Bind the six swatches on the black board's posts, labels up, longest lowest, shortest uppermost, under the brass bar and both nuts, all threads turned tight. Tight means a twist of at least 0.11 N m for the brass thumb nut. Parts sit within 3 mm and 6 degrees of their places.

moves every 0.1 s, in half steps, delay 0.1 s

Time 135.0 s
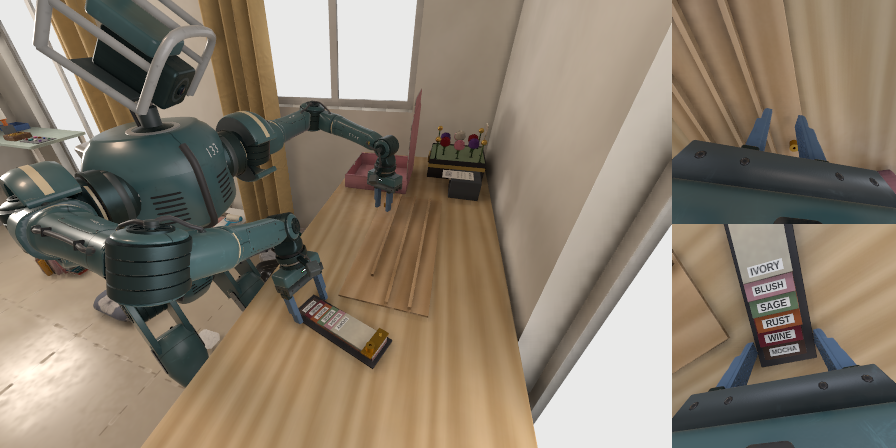C533 R480638376523596482439500421080e442554321 L536628479500600500428500570033e477559522

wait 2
L505502510500474500500
L507502522500448498500
L510502531500428498500
L511502537500416500500
L511502539500412500500
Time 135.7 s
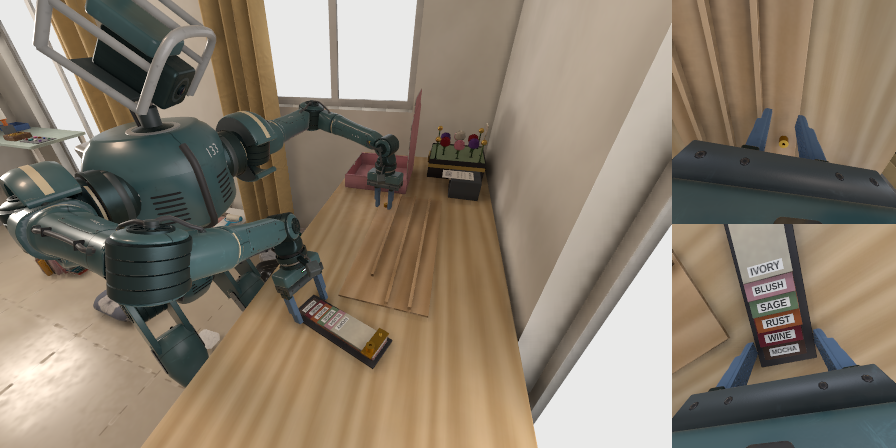C533 R480638376523596482439500421080e442554321 L537628483500600500409500542033e476558523

L511502539500412498500e490502507
L511502539500412498500e492506505
L513502537500412498500
L510506531500420500500
L508508526500432500500
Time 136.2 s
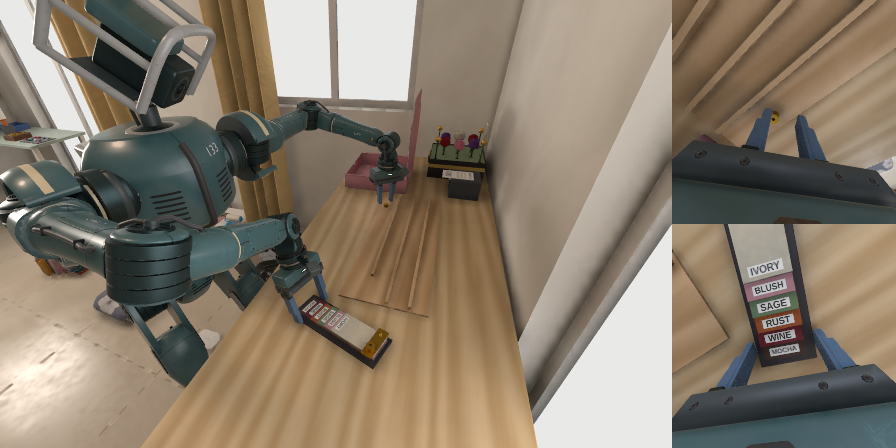C533 R481638375523596482439500421080e442554321 L540629494500600500408500460033e474558524

L505516518500458500500
L503522508
L500526502
L498524500
L500514500
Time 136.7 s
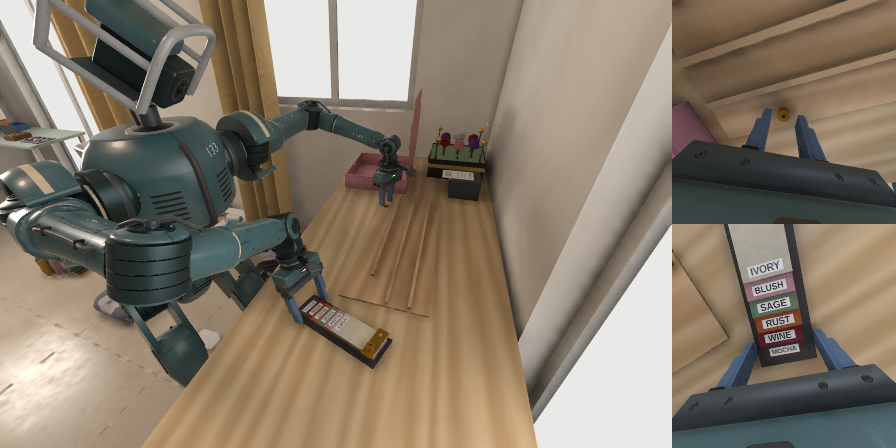C533 R481638375523596482439500421080e442554321 L541633498499600500426500433033e475558523

hold
L500500500
hold
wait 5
L500500500500500500478
hold
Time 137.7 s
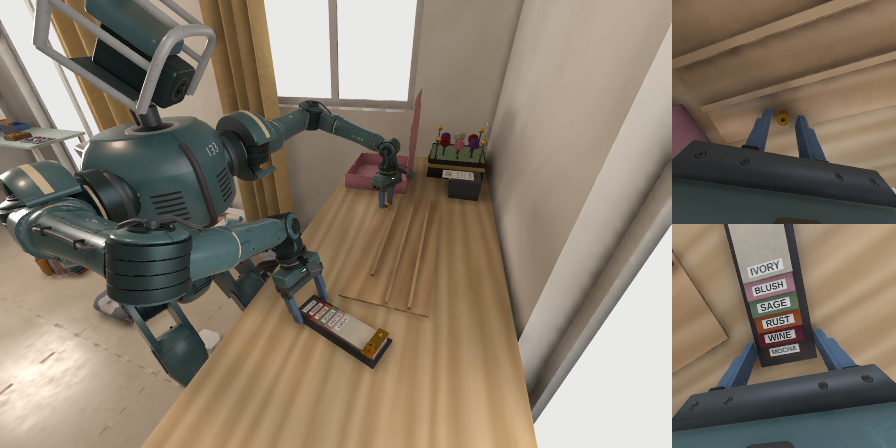C533 R481638375523596482439500421080e442554321 L541635498499600501426500433032e476558523

hold
hold
hold
hold
L500488500500500500494
L500464500
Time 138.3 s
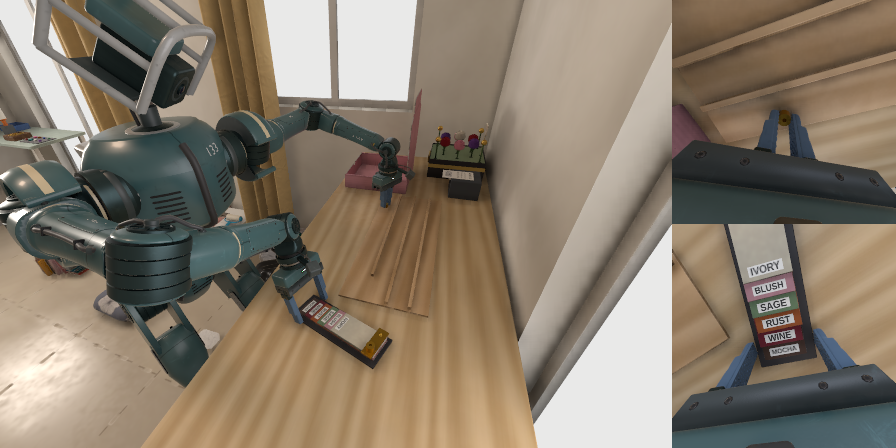C533 R481638375523596482439500421080e442554321 L541635498499600501426500433016e476558523

L505446488500496500500
L518440463500488498500
L528454436500480500500
L536480413498472500500
L541496401498468500500
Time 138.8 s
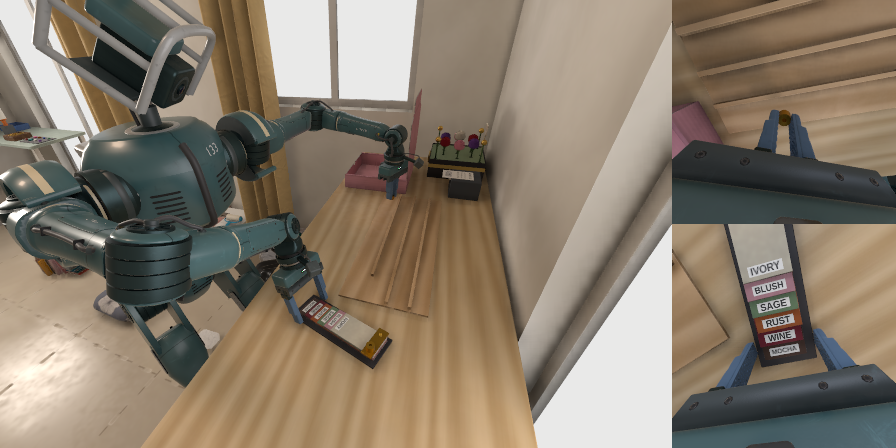C533 R480638375523596482439500421080e442554321 L546622488500600500434500425016e479559522

L543500399500468500500
L543500399500468498500
L541502399500468498500e568510439
L541502399498468500500e564506432
L543498399498470500500
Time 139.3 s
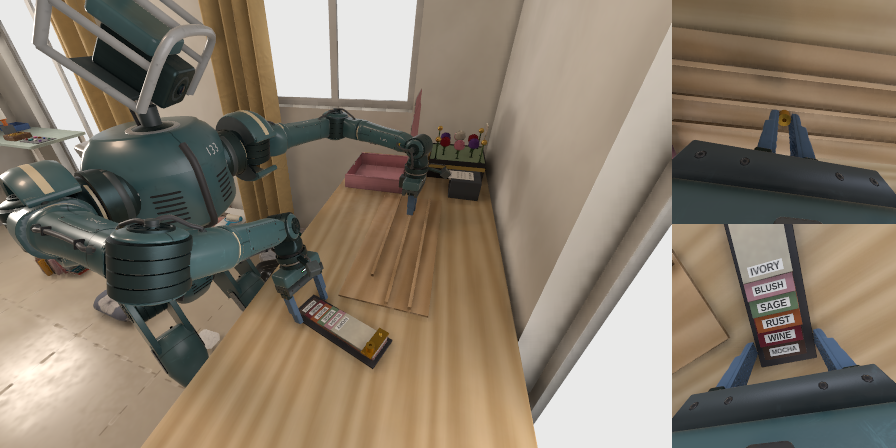C533 R480638376523596482439500421080e442554321 L557623460499600500459500409016e497563507

L539500399500468498500
L537500397500468498500
L527500396500466498500
L515500395500464498500
L499500394498474498500
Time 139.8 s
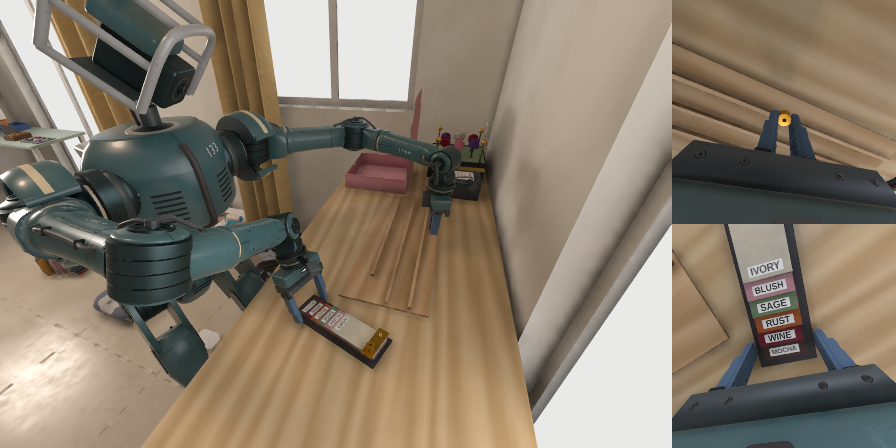C533 R481638376523596482439500421080e442554321 L567623432500600501490500401016e512565485

L481500395498492500500
L463500400500504500500
L447498405500508500500
L438498412498510500500e507496461
L432500416498510500500
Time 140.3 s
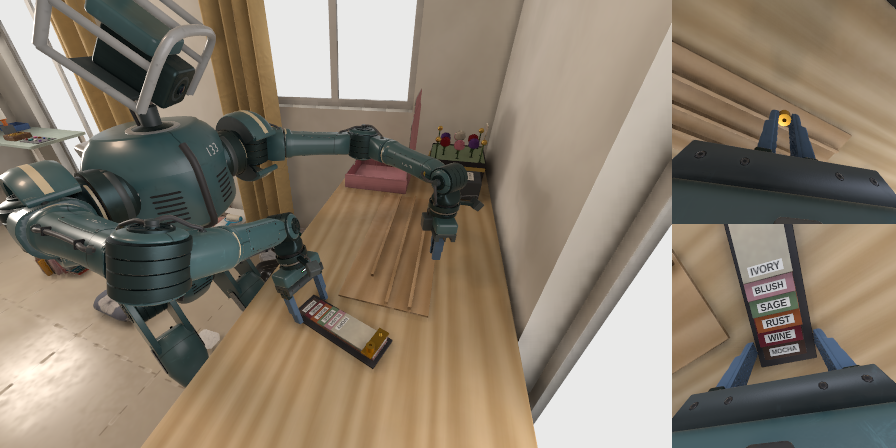C533 R481638375523596482439500421080e442554321 L558622405500600500493500400016e517566467

L428500419500510500500
L426502419500510500500
L428500419498510500500
L428500419498510500500
L426500419500510500500
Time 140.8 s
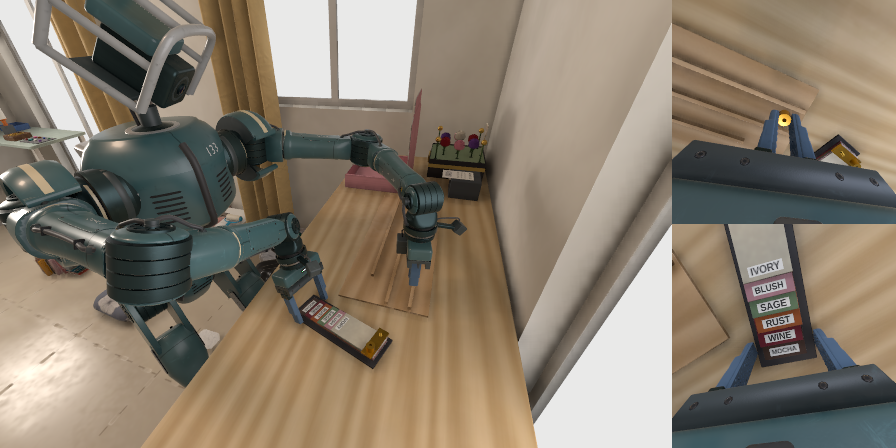C533 R481638375523596482439500421080e442554321 L539623383500600500484500401016e518566455

L426500419500510500500
L428498421498510500500
L430498421498510500500
L439500432500508500500
L457500451500506500500
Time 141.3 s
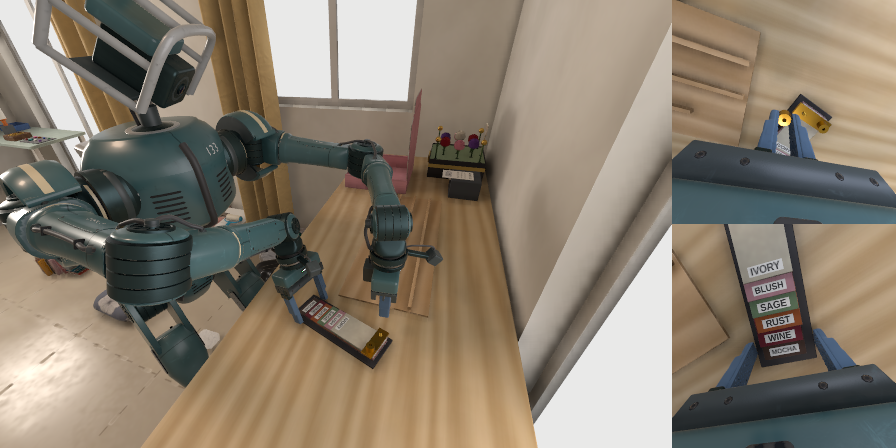C533 R481638375523596482439500421080e442554321 L520622361500600500475500403016e516567437

L474500472
L489500489
hold
hold
hold
hold
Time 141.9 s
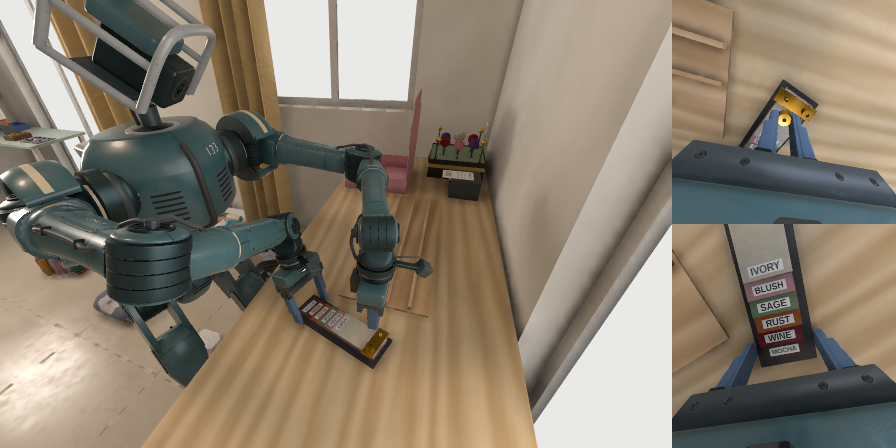C533 R481638375523596482439500421080e442554321 L515623355500600500473500404016e514567429

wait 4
L512510495
L520520493
L516522495
L508518497
L504512500
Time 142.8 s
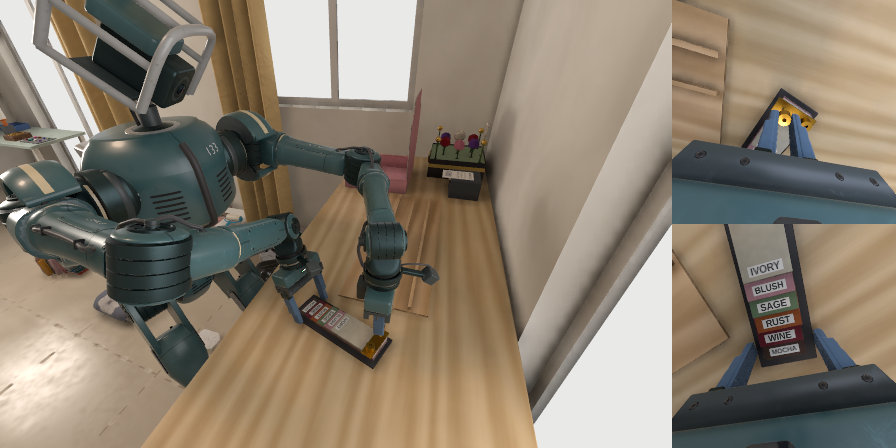C533 R481638376523596482439500421080e442554321 L518626354500600500473500404016e514569428

L502506500
hold
L500502502
L498504500
L498504500
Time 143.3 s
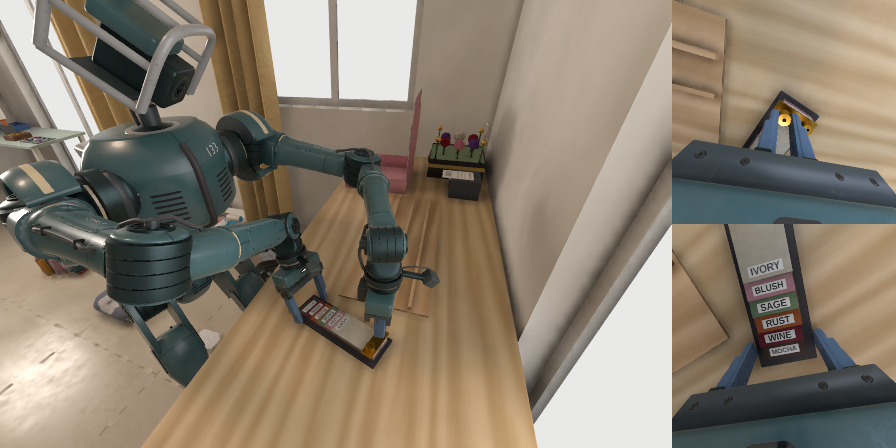C533 R481638376523596482439500421080e442554321 L519628354500600500473500404016e514570428

L500502498
L502502498
L502502500
L502502502
L500504502
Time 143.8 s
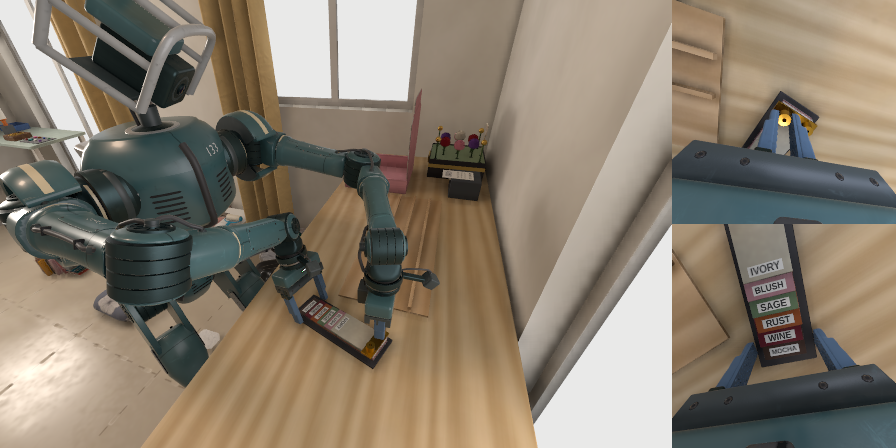C533 R481638375523596482439500421080e442554321 L519629354500600500473500404016e513570428

hold
L498504500
hold
L500502500
L500502500
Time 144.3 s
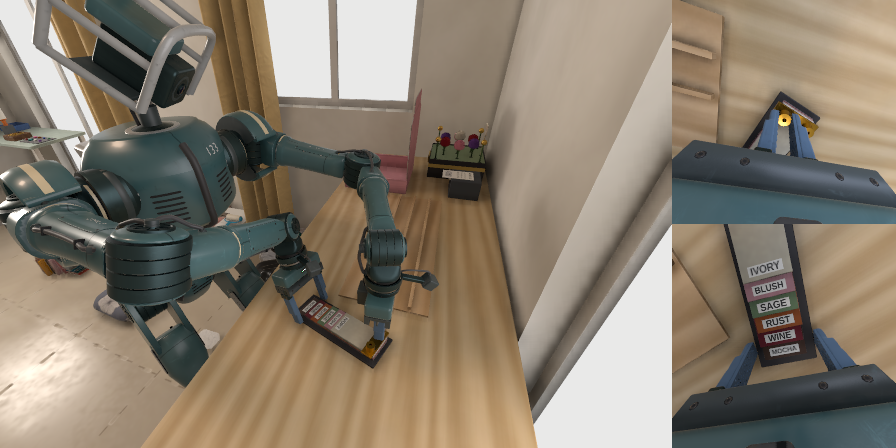C533 R480638376523596483439500421080e442554321 L518630354500600500473500404016e513571428

hold
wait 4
L500502500500532500500
L500502500500564498500
L500502500502586498500
L500500500502602500500
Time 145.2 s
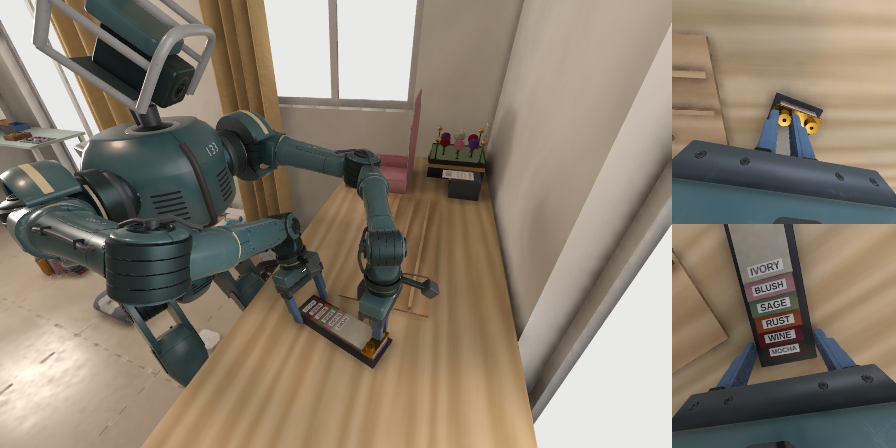C533 R480638376523596483439500421080e442554321 L518630354501600499444500417016e514570428

L500500500502608500500
L500500500502608500500
L500500500502608500500
L500500500502610498500
L500500500500610498500
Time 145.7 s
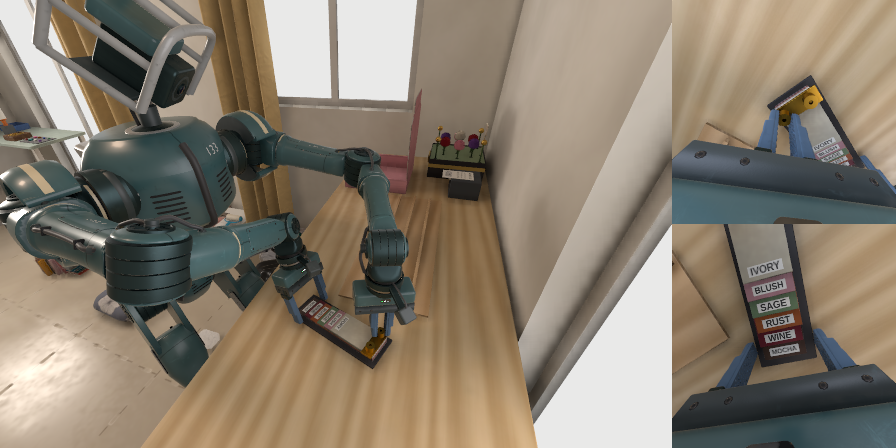C533 R480638376523596482438500421080e442554321 L519630354500600500400500503016e514569428

L500500500502608500500
L500500500502608500500
L500500500502610500500
L498500500502610500500
L498500500502610498500
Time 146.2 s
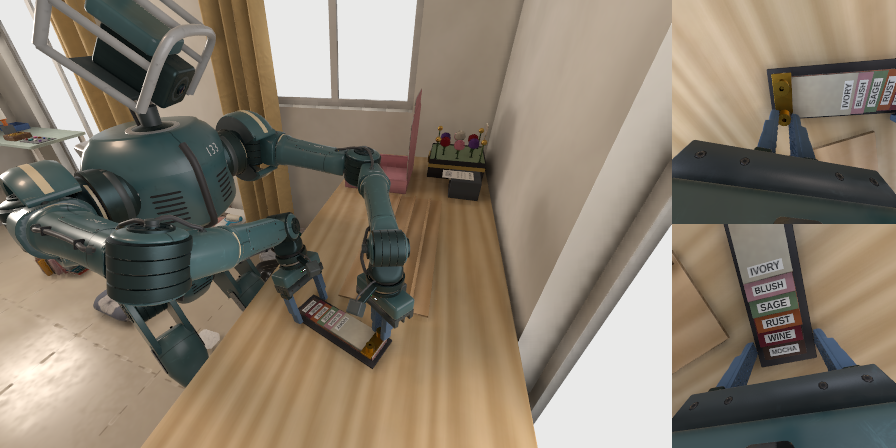C533 R480638376523596482438500421080e442554321 L519630354499600500451500587016e514568428

L498500500502608500500
L498500500502608500500
L498500500502610500500
L498500500502610500500
L498500500502608500500
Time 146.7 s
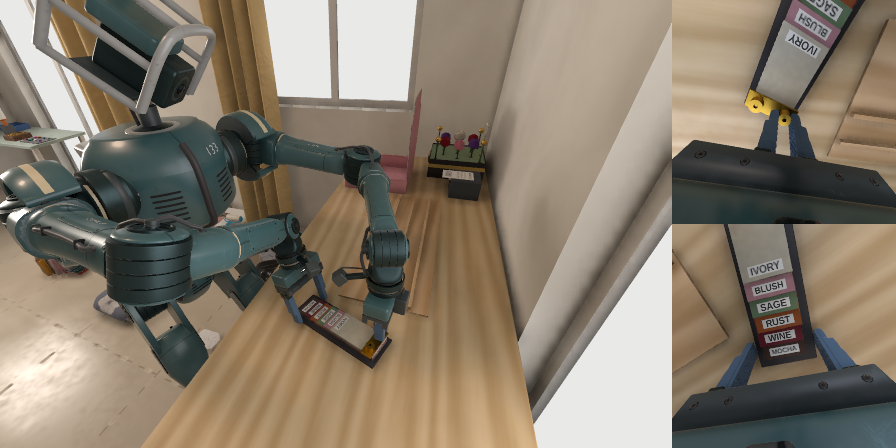C533 R480638376523596482438500421080e442554321 L519630354500600500550500587016e514568428

L498500502502604498500
L498500502502592498500
L498500502502572500500
L498500500502540500500
L500500500502514500500
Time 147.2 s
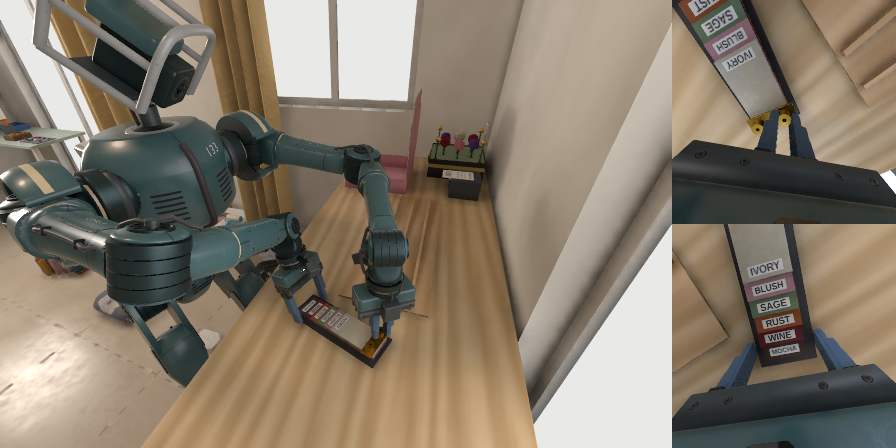C533 R480638376523596483439500421080e442554322 L519630354500600500597500523016e514567428

hold
hold
L498500502502498500510
L498500502502498500508
L498500502500500500500
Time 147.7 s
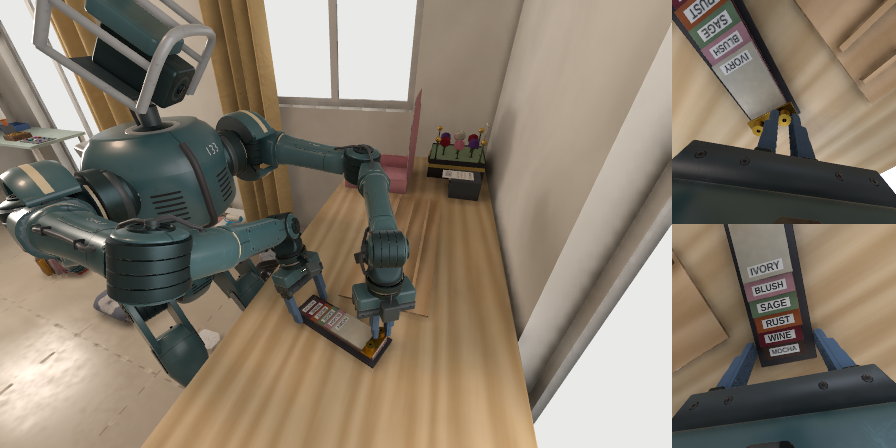C533 R480638376523596483439500421080e442554321 L519630354500600501598500521020e513567427

L500500500
L502500500500494500500
L500500500500468500500
L500500500500438500500
L500500500500412500500
